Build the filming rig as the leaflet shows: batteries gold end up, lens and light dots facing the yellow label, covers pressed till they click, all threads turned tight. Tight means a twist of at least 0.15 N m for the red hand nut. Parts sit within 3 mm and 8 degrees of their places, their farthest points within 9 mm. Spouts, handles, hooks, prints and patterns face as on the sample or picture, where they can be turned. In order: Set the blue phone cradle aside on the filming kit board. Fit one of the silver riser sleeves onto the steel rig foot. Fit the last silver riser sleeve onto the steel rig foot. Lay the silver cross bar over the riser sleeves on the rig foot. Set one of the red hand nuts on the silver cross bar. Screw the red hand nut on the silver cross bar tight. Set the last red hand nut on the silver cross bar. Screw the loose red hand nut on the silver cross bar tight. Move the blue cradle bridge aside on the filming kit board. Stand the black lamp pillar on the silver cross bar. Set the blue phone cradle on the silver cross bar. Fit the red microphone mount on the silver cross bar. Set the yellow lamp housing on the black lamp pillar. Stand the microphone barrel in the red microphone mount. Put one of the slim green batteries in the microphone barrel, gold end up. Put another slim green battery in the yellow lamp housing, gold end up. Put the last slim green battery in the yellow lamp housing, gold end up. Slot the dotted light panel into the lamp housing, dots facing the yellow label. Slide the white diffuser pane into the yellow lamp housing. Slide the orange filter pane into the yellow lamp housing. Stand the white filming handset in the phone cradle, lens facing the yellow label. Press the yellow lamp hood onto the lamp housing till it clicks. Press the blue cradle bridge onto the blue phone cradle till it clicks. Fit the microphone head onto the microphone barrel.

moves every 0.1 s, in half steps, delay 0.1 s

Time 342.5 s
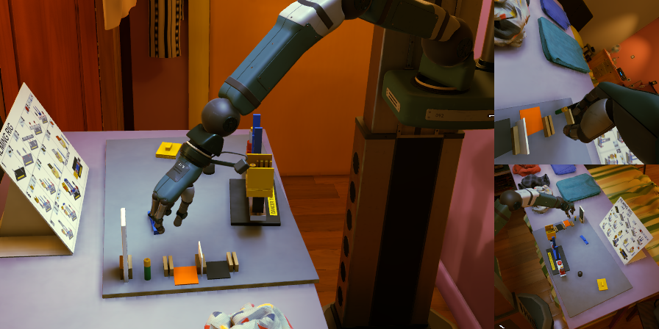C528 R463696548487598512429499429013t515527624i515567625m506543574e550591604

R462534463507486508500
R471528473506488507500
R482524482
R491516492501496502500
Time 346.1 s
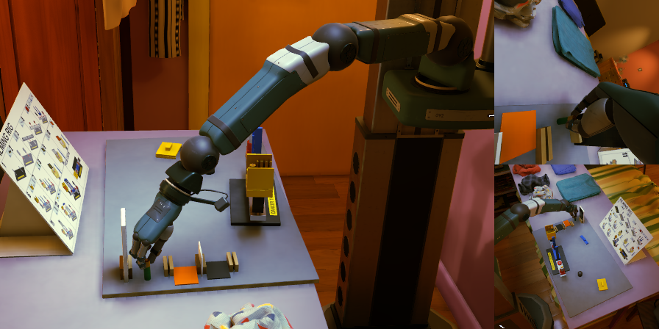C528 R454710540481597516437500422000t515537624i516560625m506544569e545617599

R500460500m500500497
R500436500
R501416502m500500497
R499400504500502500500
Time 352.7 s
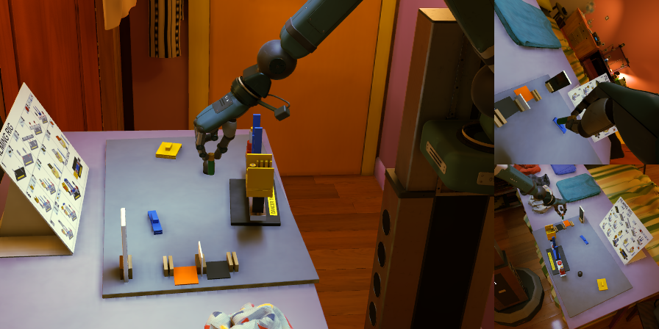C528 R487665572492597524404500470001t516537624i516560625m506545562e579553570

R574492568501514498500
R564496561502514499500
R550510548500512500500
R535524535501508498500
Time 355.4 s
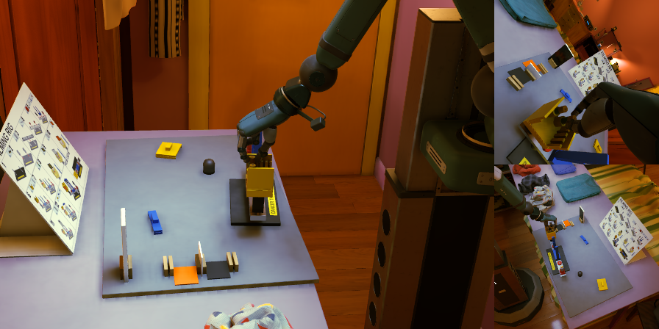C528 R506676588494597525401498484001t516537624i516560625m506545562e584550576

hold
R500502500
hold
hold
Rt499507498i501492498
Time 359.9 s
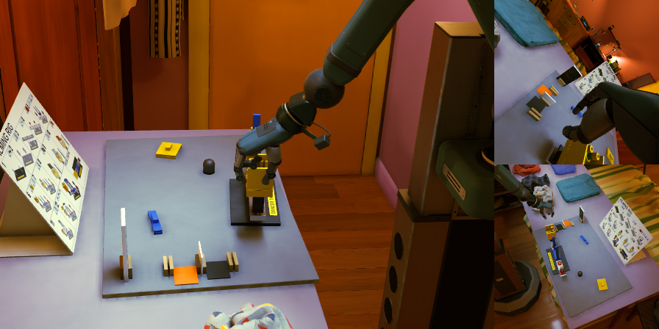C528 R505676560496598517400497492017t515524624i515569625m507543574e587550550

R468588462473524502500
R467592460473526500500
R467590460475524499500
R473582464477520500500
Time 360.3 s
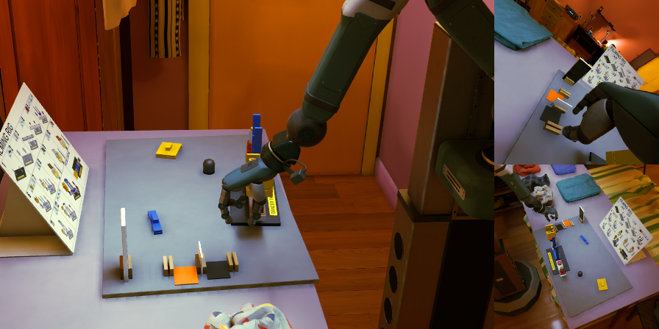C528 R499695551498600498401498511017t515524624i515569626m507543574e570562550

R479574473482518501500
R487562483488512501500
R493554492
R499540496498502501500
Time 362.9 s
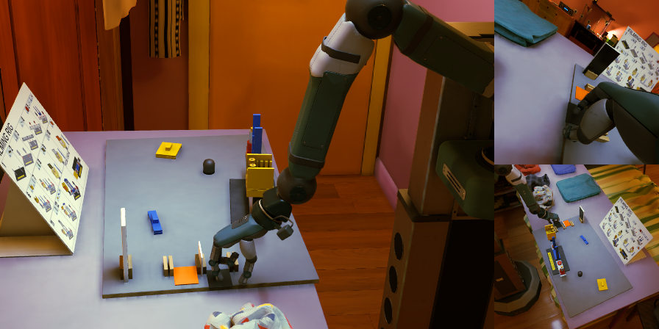C528 R496718538498599487401500516018t515524624i515570625m507543574e553582544

R502480493
R501476498
R500476500
R498476501
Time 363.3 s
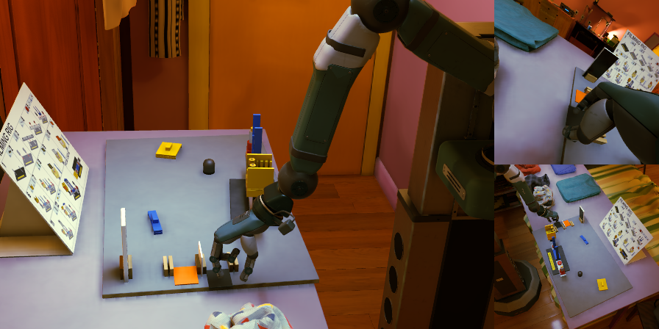C528 R496714536498599487401500516018t515524624i515570625m507543574e555579543

R500478500
R502488499
R500496500
hold
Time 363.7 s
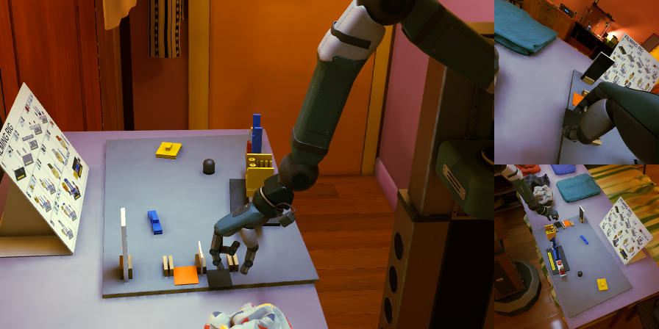C528 R496710536498599487401500516018t515524624i515570625m507543574e557576543

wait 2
Ri500501500
Rt500492502i500510502
Rt499479502i500522502
Rt500470500i500531499
Rt500472497i501526496
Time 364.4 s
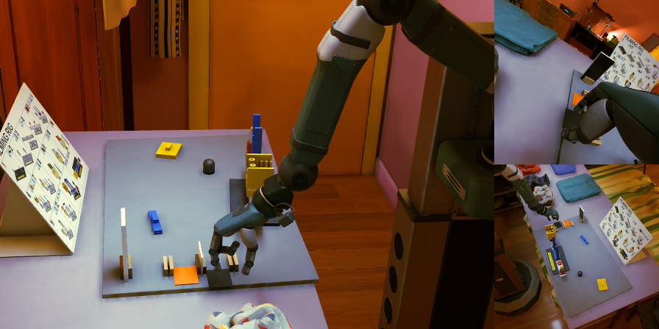C528 R496710536498599487401500516030t515516626i514580627m507543574e557576543

hold
hold
hold
hold
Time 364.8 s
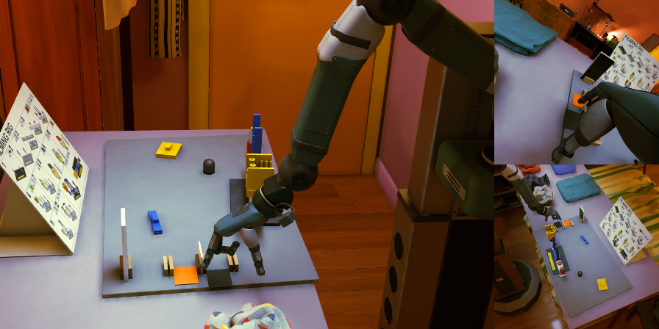C528 R496710536498599487401500516068t515489623i515602625m507543574e557576543

R498502501504494501500t500509501i500494501
R494506500508490500500t500516500i500488500
R492510500511484501500t500515499i500489500
R490510501515480500500t500511494
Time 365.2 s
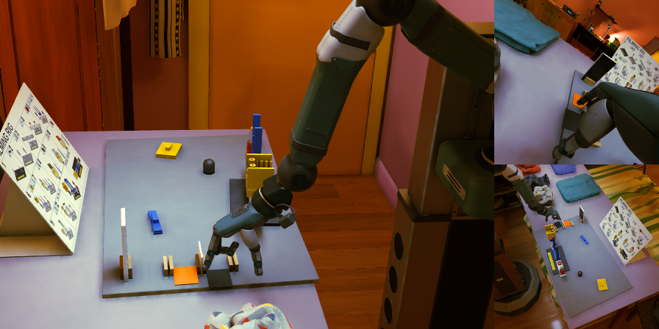C528 R496711537499599490401500512058t515496624i515596627m507543574e557576543

R487512500517476501500t500511487i500492488
R487514500517476501500t501510490i500491490
R487514500517476501500t500504500i500495498m500500499
R488512501516478499500t500500499i500498492m499500500
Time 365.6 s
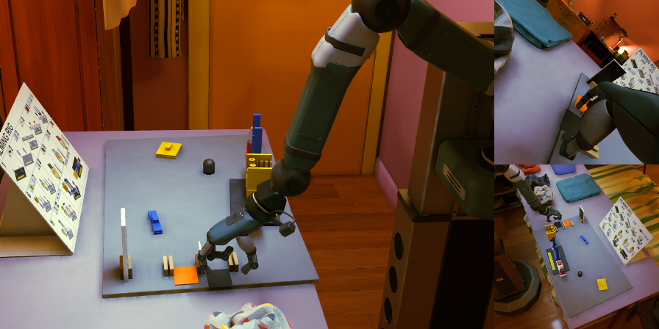C528 R493713537499600501400499495035t516513614i516582618m507543574e555579542

R492512500513482500500t500500496i500500498
R494508500511486501500t500504493i500498498m500500499
R494506500506490500500t500500496i500501498m500501500
R496504499504494501500t499499502i500497497m500500499
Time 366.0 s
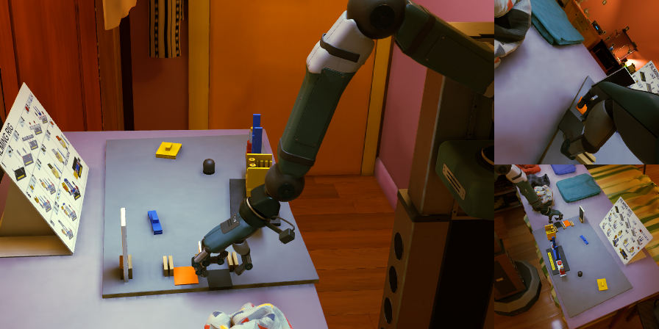C528 R491716538498599511402500481033t516515611i515581615m506543574e553581542

R498502501502496501500t500497500i500499494m500500501
Rt499500500i500501501
Rt500504498i500499501m500500499
Rt500501500i500500499m500501500
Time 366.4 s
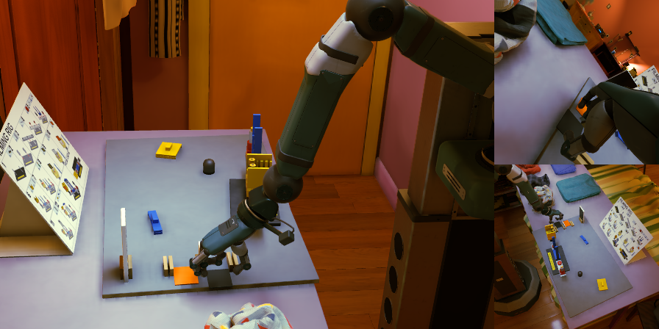C528 R490716538497599514402500478033t515514611i515580612m506543574e553582542

Rt500502500i500496497m500500499
Rt500503500i500495497m500500497
Rt501505499i501495498
Rt500498500i500502500m500500501
Rt500496498i499505500m500500503
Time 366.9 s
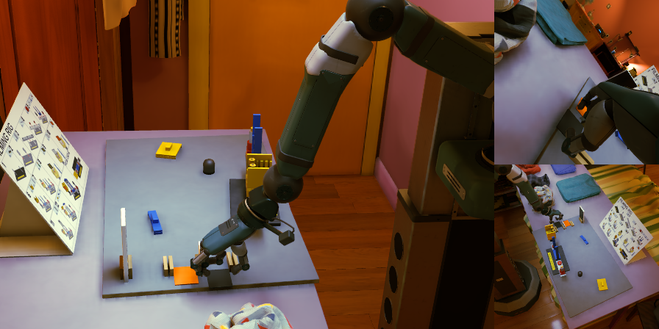C528 R490716538497599514402500478025t516519610i516574609m506544571e553582542

hold
hold
R499508504
R498518507500502500500
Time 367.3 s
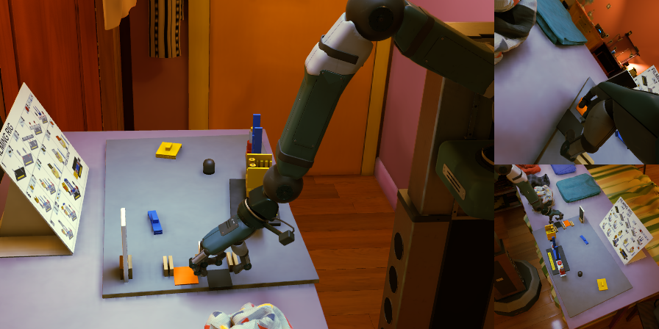C528 R490716538497599514402500478032t515514608i515579609m506544574e553582542

R498522507
R500522506
R501520504
R501516502
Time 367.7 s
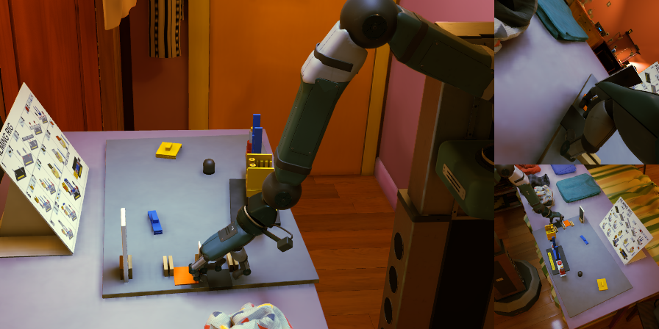C528 R490721539497599514402500479033t515514608i515579609m506544574e551586542

hold
hold
hold
Rt501504498i501495499
Rt501505498
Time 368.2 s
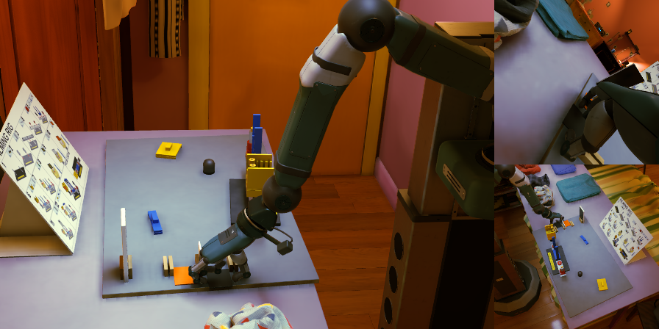C528 R490722539497599514402500479032t515514608i516579609m506544574e550587543

hold
Rt501505500i501495500
Rt499500500i501495500
Rt500501499i500498499
R500502500t500504499i500496498m500500498
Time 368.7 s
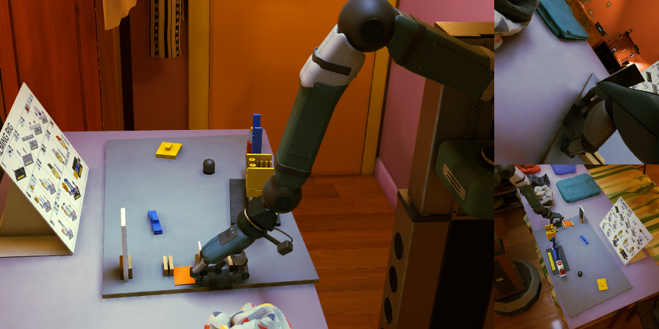C528 R490723539497599514402500479026t516518607i517575608m506544574e550587543

Rt500507498i500495497m500500497
Ri501494498m500500497
Rm500500497
Rm500500497
Rm500500497
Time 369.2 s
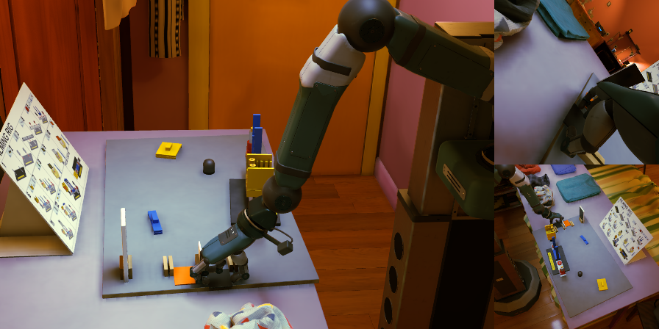C528 R490723539497599514402500479026t516518607i516575608m506544571e550587543

hold
Rm500500497
hold
hold
R499490498m500500497
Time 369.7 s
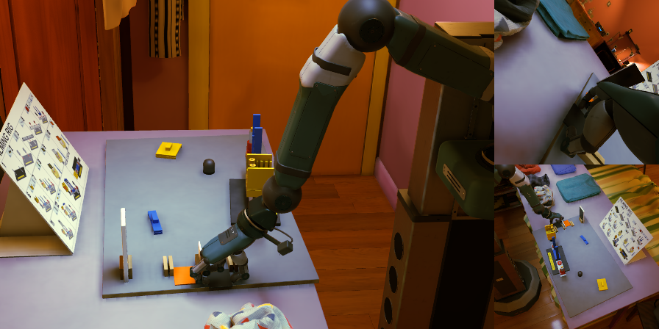C528 R490723539497599514402500479026t517519607i516575608m506544566e550587543

R501480498
R503474497
R503474497m500501499
R503478497
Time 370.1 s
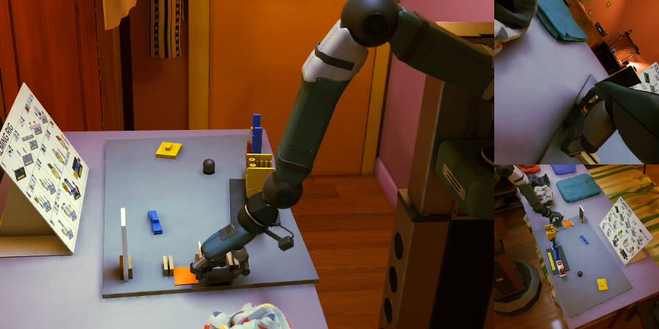C528 R491719539497599514402500479026t516519607i516575608m506544564e551584542

R503480497
Rt501504499i501495499
Rt500503500i500497500
Rt501502501i500497502m500499511
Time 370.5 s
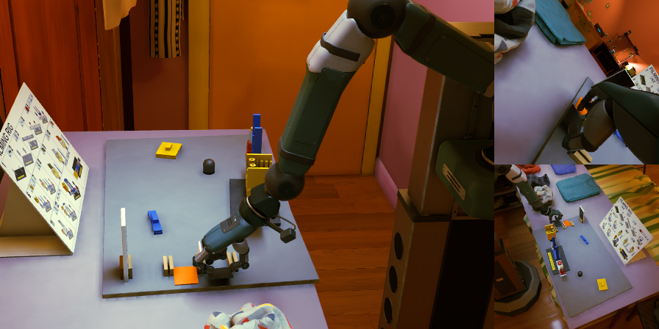C528 R491715539497599513402500479018t516524605i517569606m506545563e553581542

Ri500497502
Rt501502501i500497501
Rt500503500i500495500
Rt500504500i500495500
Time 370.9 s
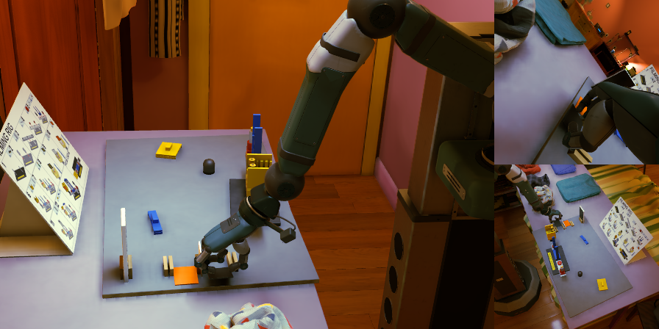C528 R491715539497599513402500479013t517526606i517565608m506543573e553581542

Rt500504500i500495500
Rt500503500i500495500
Rt500503500i500495500
Rt500501500i500495500
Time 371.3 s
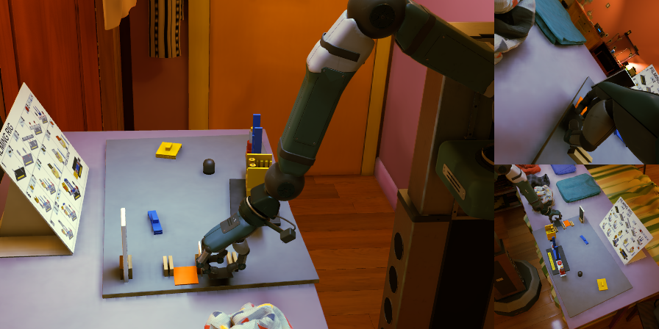C528 R491715539497599513402500479006t517531606i518560608m506544574e553581542

Rt500497500i501495500
Ri501495500
Rt501500500i500499500
Rt501504499i500499498
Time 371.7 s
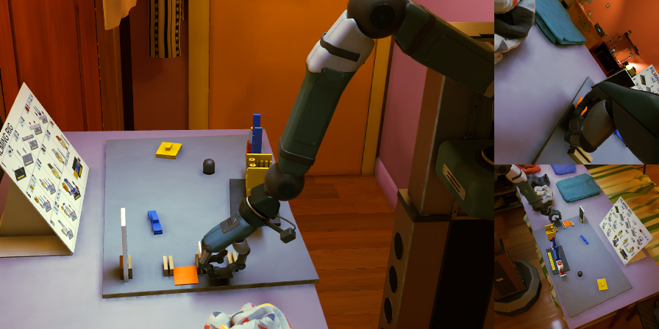C528 R491715539497599513402500479004t517530606i519554608m506544574e553581542

Rt500504500i500497499
Rt499505500i500497500
Rt499504501
Rt500505500
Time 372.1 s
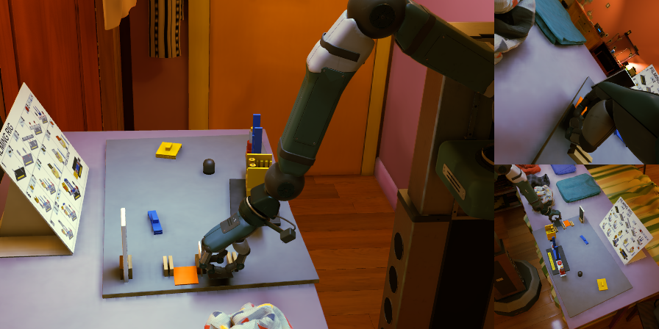C528 R491715539497599513402500479000t518534606i519552607m506544574e553581542

R497508503t500504500
R493518506t500505500
R493524506500502500500t500504500
R497524505t500502500
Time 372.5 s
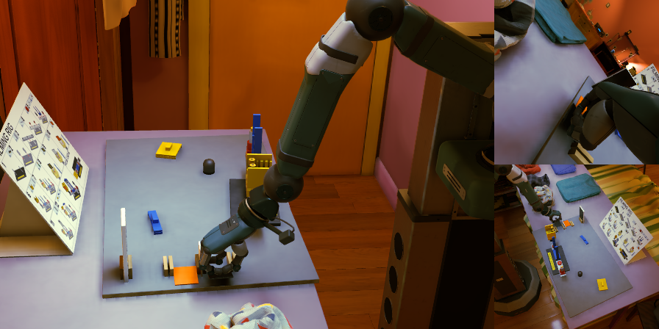C528 R490717539497599514402500479000t517539607i519552608m506544574e552583543

R499522502t501502498i501497498m500500499
R498520501m500500497
R500514500
Rm500500497
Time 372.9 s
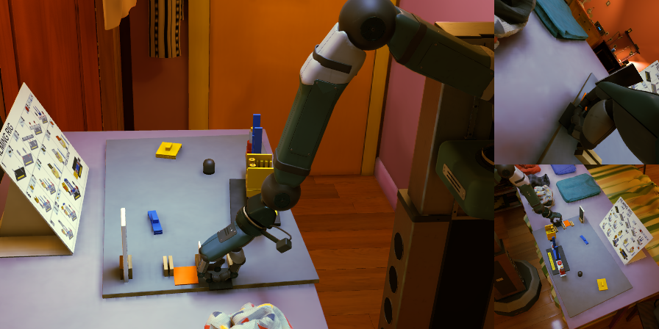C528 R490722540497599514402500480000t518540606i520551608m506544573e550587543

Ri500498500m500500497
hold
hold
R503494497t500499500i500501500
R505486494t499490503i498511503m500500502
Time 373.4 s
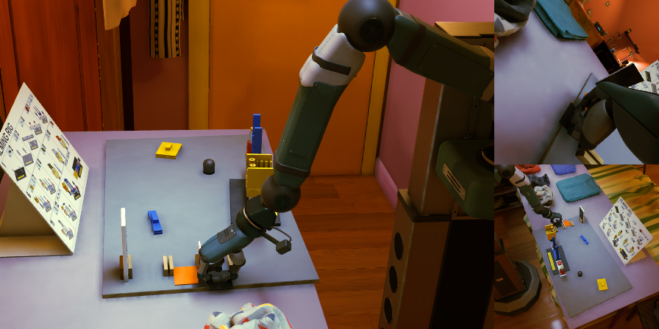C528 R490722540497599513402500480000t518540606i520551607m506544569e550587543

R503488497500498500500t497480503i497524502m500499504
Rt498477502m500500505
R498498501i497519500m500499503
R498498501500500500500t500491499m500500502
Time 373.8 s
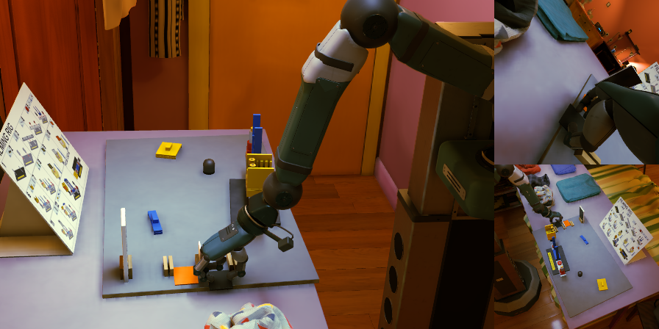C528 R490720539497599514402500479019t516523609i517570610m506543572e551586542

Rt500497500
Rt500499500
hold
hold
R500506500
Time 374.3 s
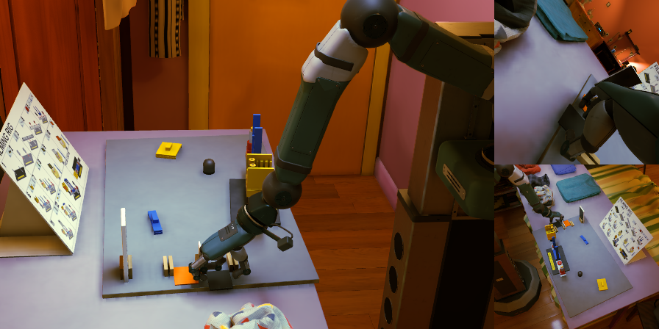C528 R490720539497599514402500479032t515514609i515580609m506543574e551585542

R500514500
R500514500
R500512500
hold
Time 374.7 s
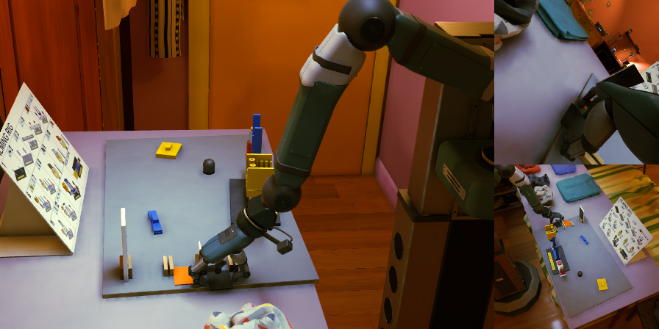C528 R490722539497599514402500479032t515514609i515580609m506543574e550587542

R502506499500500500500
hold
hold
Rt501505498i501495499
hold
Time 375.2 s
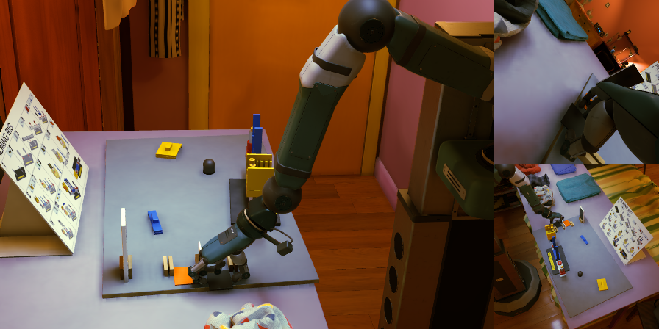C528 R490722539496599513402499479032t515514608i516579609m506543574e550588542

hold
Rt500498500i501495500
Ri501495500
Ri501495500
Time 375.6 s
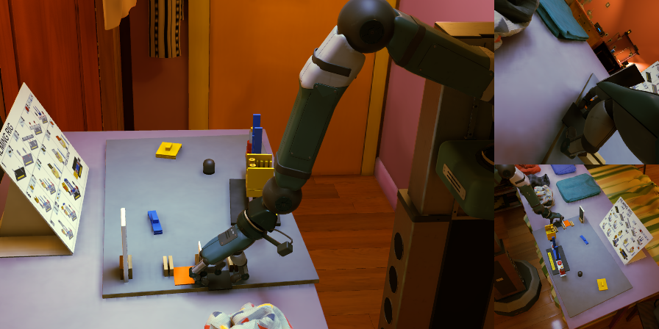C528 R490723539496599513402499479027t516517607i516575608m506543574e550588542

Rt500503500i500499500
Rt500506499i500498499m500500498
Rt500508498i500496498m500500497
Rm500500497
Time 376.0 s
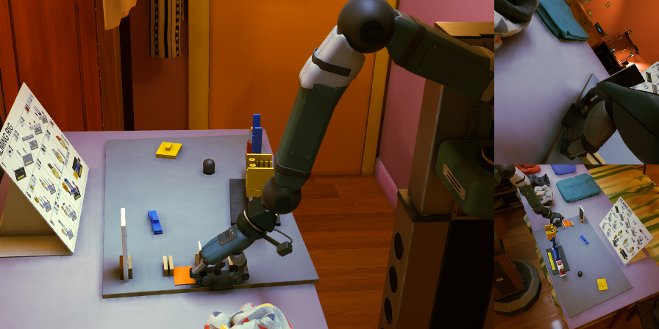C528 R490723539496599513402499479027t516517607i517573608m506543574e550588542

Rm500500497
Rm500500497
Rm500500497
hold
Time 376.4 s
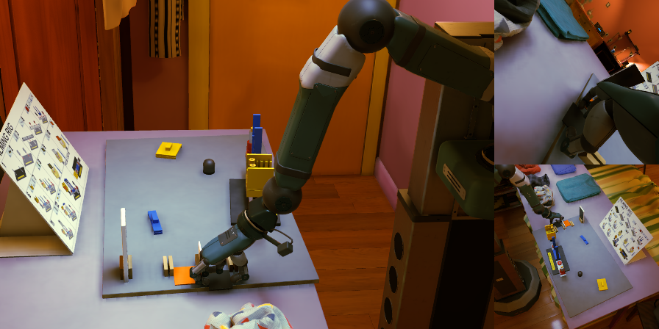C528 R490723539496599513402499479026t516518607i516574607m506543569e550588542

Rm500500497
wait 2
R500502500m500500497
R501502498
R500500494500498500500
R502500491m500501499
